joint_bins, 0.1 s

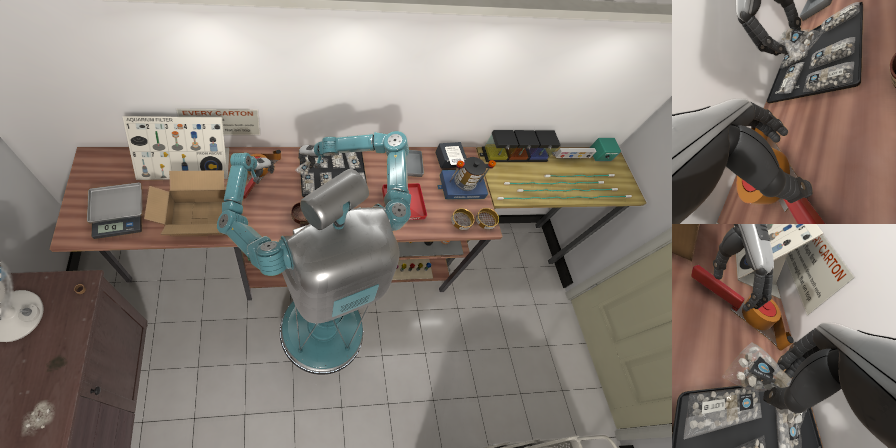R joints 104 32 -115 95 69 -40 46, 559 -99 142, 1 0 -100, 86 51 1, 19, tips 15 24 125, 21 58 125, 4 58 126. L joints 62 18 -45 66 67 -72 -35, 590 97 98, 0 0 -100, -44 90 0, 70, tips 15 -4 124, 21 -89 125, 4 -89 125. Torso joints 358. Base. Camera -539 404 1734, 41 -27 -87, -40 -91 10

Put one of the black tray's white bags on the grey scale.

128 128 128 128 128 128 128 13 128 129 128 128 127 128 128 128 128 128 128 128 128 128 128 128 186 128 128 128 128 128 128 128 128 128 128 126 127 120
